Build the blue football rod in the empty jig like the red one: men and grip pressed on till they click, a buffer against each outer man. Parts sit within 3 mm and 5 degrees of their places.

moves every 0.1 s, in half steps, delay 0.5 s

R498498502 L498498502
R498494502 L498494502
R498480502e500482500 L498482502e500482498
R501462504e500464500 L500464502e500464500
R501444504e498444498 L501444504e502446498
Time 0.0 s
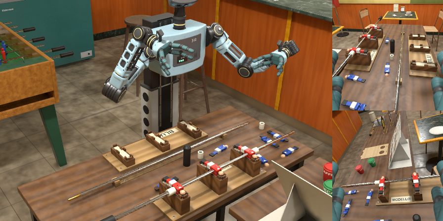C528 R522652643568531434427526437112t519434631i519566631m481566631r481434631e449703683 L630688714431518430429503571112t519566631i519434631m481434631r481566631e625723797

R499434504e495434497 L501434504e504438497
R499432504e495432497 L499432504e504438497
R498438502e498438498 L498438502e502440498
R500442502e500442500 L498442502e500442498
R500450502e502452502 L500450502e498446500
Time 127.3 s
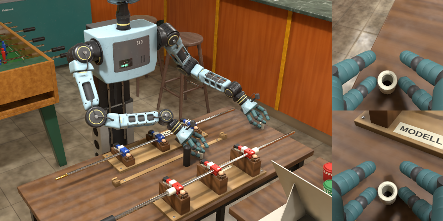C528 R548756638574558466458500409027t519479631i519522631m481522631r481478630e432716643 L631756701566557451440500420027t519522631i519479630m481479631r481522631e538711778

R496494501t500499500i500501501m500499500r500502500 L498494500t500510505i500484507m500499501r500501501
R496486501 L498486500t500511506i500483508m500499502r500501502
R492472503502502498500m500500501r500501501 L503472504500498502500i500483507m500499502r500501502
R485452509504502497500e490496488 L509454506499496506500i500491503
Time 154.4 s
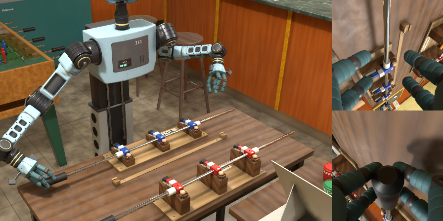C528 R394752577578560483458571557010t519487629i519513629m481520631r481481630e370707659 L573725731490571431549443434037t519527632i519473631m481473631r481527631e511701798

hold
hold
hold
R516500507t500525486i500462473m500456472r500543472
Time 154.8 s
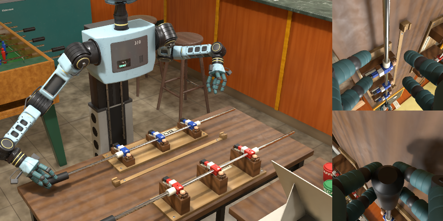C528 R395752578578560483458571557010t519487629i519513629m481520631r481481630e370708662 L573725730490572431548443434037t519527632i519473631m481473631r481527631e511701798

R506500501498502500500t500520490i500468480m500463479r500536479
R502502498487502494500t500515493i500476487m500471486r500529486
R499502494475502484500t499509497i500484493m500479492r500520492
R499504496463502476500t499506499i500489496m500484495r500515495
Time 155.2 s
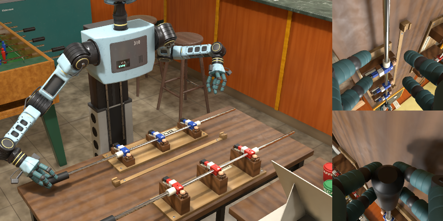C528 R396752578578560483459571557010t519487629i519513629m481520630r481481630e370708662 L573725730490572431548443434037t519527632i519473631m481473631r481527631e511701798

R499504496461502472500t499504499i500491497m500487496r500512496
R502502498468502477500t500503499i500492497m500489497r500510497
Rt500503499i500494498m500491498r500509498
R504500497498502500500t500503499i500495498m500492498
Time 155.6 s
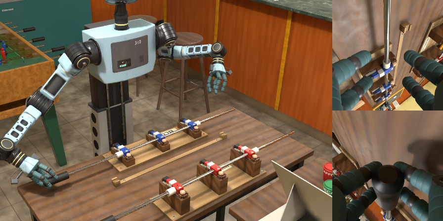C528 R396752578580558482460573555011t519487629i519514629m481521631r481481630e371708661 L574725731490571431549443434037t519527632i519473631m481473631r481527631e511701798

R504498497512502512500t500502500i500496499m500493499r500508498
R502498498524502520500m500494499
R502498498526502522500i500497499m500494499
R502498498521500517500r500507498
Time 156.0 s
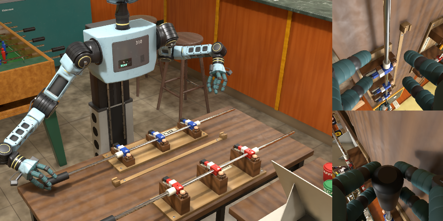C528 R395752577586542472471587540014t519485630i519515630m481521630r481479631e375711662 L574725731490571431549443434037t519527632i519473631m481473631r481527631e511701799

Rr500506499
Rt500502499
Rm500494499
hold
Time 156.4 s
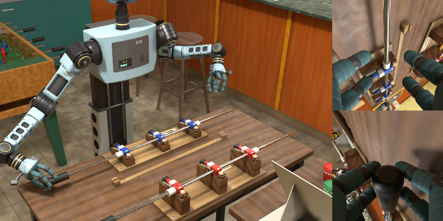C528 R395752577584548475466582546015t519485631i519516630m481522631r481479631e374711662 L574725731490571431549443434037t519527632i519473631m481473631r481527631e511701798

hold
Rr500505499
Rt500501499i500498499m500497499r500503499
Rt500499500i500499500m500499500r500499500
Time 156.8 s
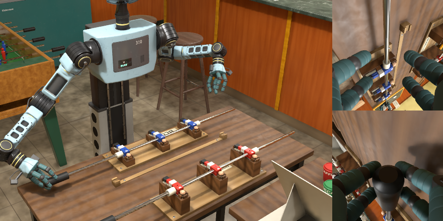C528 R395752577581555479462577552015t519485631i519516630m481522631r481479631e372709661 L574725731490571431549443434037t519527632i519473631m481473631r481527631e511701798

Rt500498500i500502500m500502500r500498500
Rt500496500i500504500m500504500r500496500
Rt500488501i500512500m500511500r500490500
R500500500t500485501i500515500m500514500r500489500
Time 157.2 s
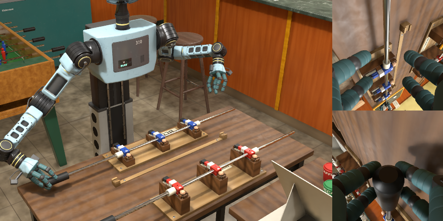C528 R395752577581555479462577552015t519485630i519516630m481522631r481479631e372709661 L574725731490571431549443434037t519527632i519473631m481473631r481527631e511701798

Rt500487501m500507500r500492500
Ri500507500m500502500
Rm500498500
hold
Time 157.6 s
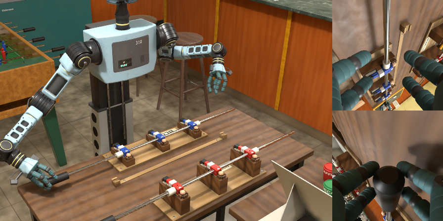C528 R395752577581555479462577552021t519482630i519519631m481525631r481476631e372709661 L574725731490571431549443434037t519527632i519473631m481473631r481527631e511701798

hold
hold
R495494505
R487486508e487492508
R474472515
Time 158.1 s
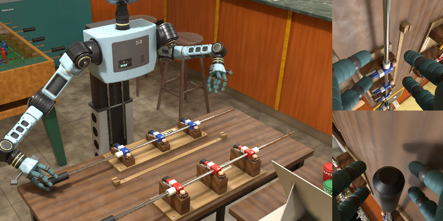C528 R395752577581555479462577552049t519467631i519533631m481533631r481467631e372709661 L574725731490571431549443434037t519527632i519473631m481473631r481527631e511701798

R465460522
R467450532496498503500
R477442543489496504500
R504434556475490510500
R536424567462482515500
R569420571447474523500
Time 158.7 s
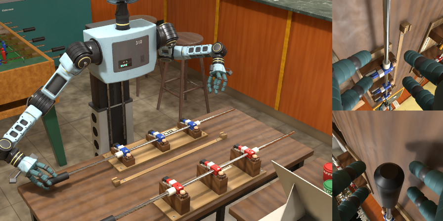C528 R394751577581555478462577552050t519467631i519533631m481533631r481467631e371708662 L574725731490571431549443434037t519527632i519473631m481473631r481527631e511701798

R591424567440470527500
R588438551446472526500
R573456536459478519500
R546474518475486510500
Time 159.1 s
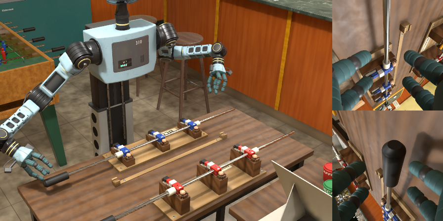C528 R390742584580556477459578547050t519467631i519533631m481533631r481467631e368707669 L574725731490571431549443434037t519527632i519473631m481473631r481527631e511701798

hold
hold
hold
hold
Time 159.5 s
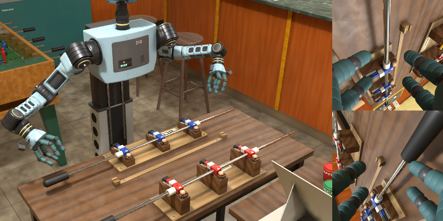C528 R401730594575559471443581517050t519467631i519533631m481533631r481467631e370708685 L574725731490571431549443434037t519527632i519473631m481473631r481527631e511701798

hold
hold
hold
hold
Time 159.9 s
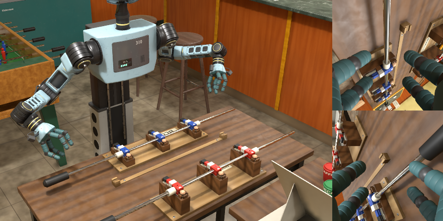C528 R407727596574560469439579505050t519467631i519533631m481533631r481467631e372709688 L574725731490571431549443434037t519527632i519473631m481473631r481527631e511701798

hold
hold
hold
hold
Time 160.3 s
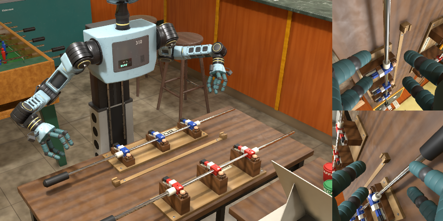C528 R407727596574559469439579505050t519467631i519533631m481533631r481467631e372709688 L574725731490571431549443434037t519527632i519473631m481473631r481527631e511701798

hold
hold
hold
hold
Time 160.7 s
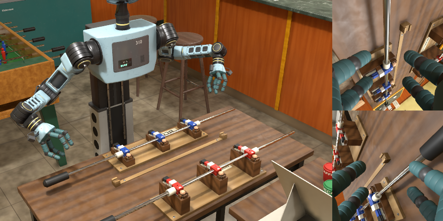C528 R407727596574559469439579505050t519467631i519533631m481533631r481467631e372709688 L574725731490571431549443434037t519527632i519473631m481473631r481527631e511701798

done
